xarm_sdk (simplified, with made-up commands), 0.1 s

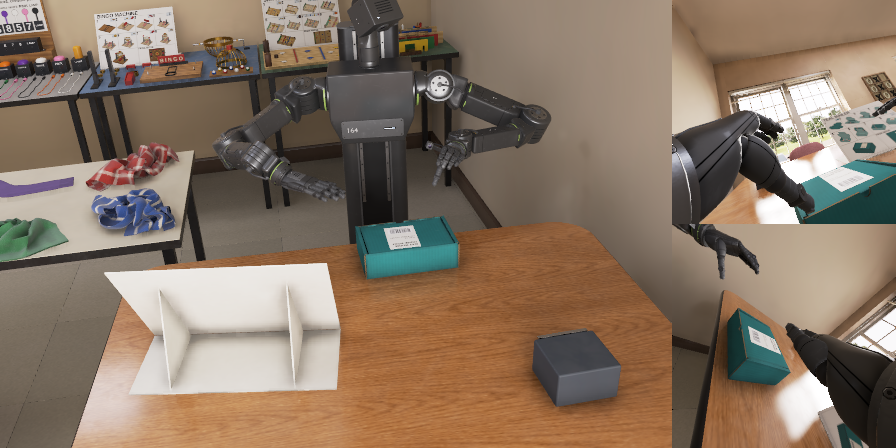R 599 -143 883, 17 35 -92, 39 83 39, 25, tips 47 87 62, 22 120 82, 4 129 85, -15 122 82, -33 103 71. L 499 168 917, 75 -45 -48, -58 -10 -81, 81, tips 13 11 103, 18 -89 104, 3 -90 105, -11 -90 103, -24 -88 86. Base. Camera 2151 17 1666, -88 -7 -47, -4 100 -8
right.set_servo_cartesian([599.4, -143.2, 883.4, 156.9, 0.2, 154.8])
right.set_gripper_position(264)
right.move_thumb(46.7, 87.1, 62.2)
right.move_index(22.3, 120.4, 81.5)
right.move_middle(3.6, 129.0, 85.4)
right.move_ring(-15.1, 121.7, 81.8)
right.move_little(-33.5, 103.3, 71.5)
left.set_servo_cartesian([499.4, 168.1, 916.8, -120.8, -19.7, -109.4])
left.set_gripper_position(850)
left.move_thumb(12.7, 10.5, 103.2)
left.move_index(18.0, -89.1, 104.2)
left.move_middle(3.2, -89.8, 105.2)
left.move_ring(-10.8, -89.5, 102.6)
left.move_little(-23.6, -88.0, 85.7)
base.move(0.0, 0.0, 0.0)

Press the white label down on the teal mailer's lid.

finish()
